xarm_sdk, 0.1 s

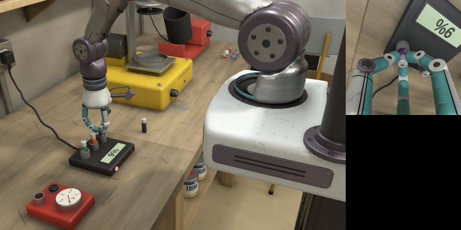R 490 -59 67, 0 0 -100, 0 100 0, 9, tips 0 -12 122, 9 5 122, -9 5 121. Camera 2 610 566, 33 -80 -49, -93 -38 0
arm.set_servo_cartesian([490.0, -58.5, 67.3, -179.9, 0.0, -180.0])
arm.set_gripper_position(61)
arm.move_thumb(0.0, -12.2, 122.1)
arm.move_index(9.0, 5.2, 121.6)
arm.move_middle(-9.1, 5.3, 121.2)

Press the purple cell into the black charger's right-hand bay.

arm.set_servo_cartesian([489.7, -58.7, 68.3, -179.9, 0.0, -180.0])
arm.set_gripper_position(93)
arm.move_thumb(0.0, -15.2, 122.1)
arm.move_index(12.0, 6.7, 121.5)
arm.move_middle(-12.2, 6.8, 121.2)
